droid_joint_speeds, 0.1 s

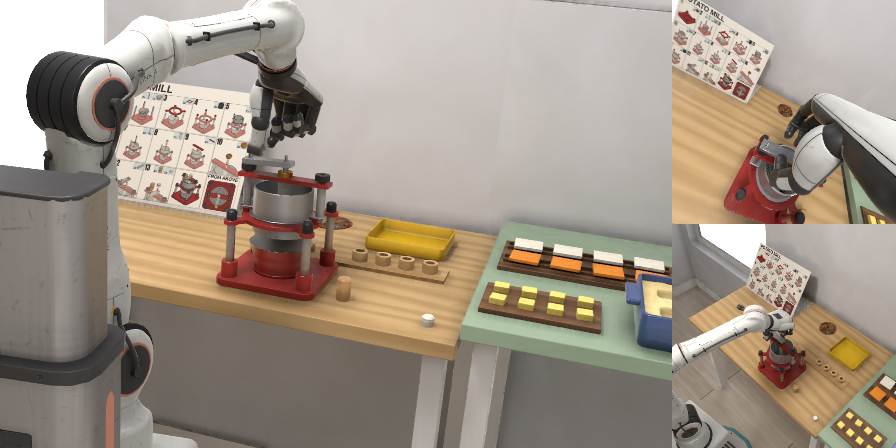R joints 21 -11 96 -1 66 -31, 571 -99 238, 9 14 -99, 98 -17 6, 19, tips 24 38 154, 24 96 156, 9 61 105, -14 58 93, -31 56 84. Torso joints 285. Base. Camera -944 -441 596, 95 13 -30, 16 -98 8

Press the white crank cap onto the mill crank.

[0.00, 0.02, -0.06, -0.02, 0.05, -0.01, 0.86, 0.000, 0.000, 0.000, 0.000, 0.000, 0.000, 0.000, 0.000, 0.000, 0.000, 0.000, 0.000, 0.008, -0.010, 0.006, 0.000, 0.000, 0.000, 0.00]
